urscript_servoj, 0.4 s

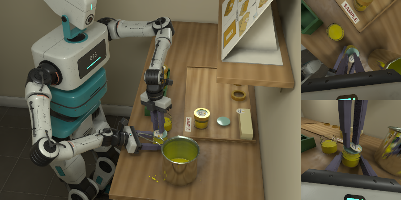R joints 63 49 -106 118 -31 -31 -82, 486 -27 21, 67 66 -34, 70 -71 0, 65. L joints 105 7 -106 85 100 -75 -24, 476 -26 90, 11 -2 -99, 98 -17 11, 21. Torso joints 368. Base. Camera 1087 -1220 1290, -38 69 -61, 88 47 -1
servoj([1.1054, 0.8613, -1.8447, 2.0640, -0.5343, -0.5441, -1.4275]) # right
rq_move(125) # right
servoj([1.8248, 0.1174, -1.8428, 1.4854, 1.7457, -1.3124, -0.4177]) # left
rq_move(213) # left
set_torso([0.368])
set_base([0.000, 0.000, 0.0000])

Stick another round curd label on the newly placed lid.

servoj([1.1040, 0.8614, -1.8443, 2.0623, -0.5357, -0.5428, -1.4262]) # right
rq_move(147) # right
servoj([1.8246, 0.1299, -1.8550, 1.4621, 1.7828, -1.3258, -0.4639]) # left
set_base([0.000, 0.000, -0.0002])
